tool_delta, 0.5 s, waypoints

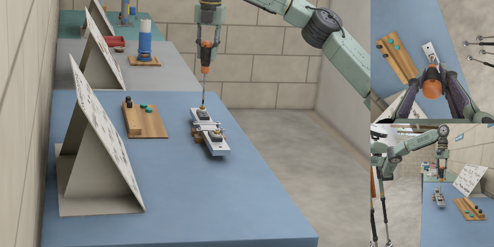R 95 443 1829, 0 100 0, 97 0 -26, 30. Base. Camera 681, 2 35 94, 100 -7 0

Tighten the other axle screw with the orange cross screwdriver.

R498499500500500368470 B500500500
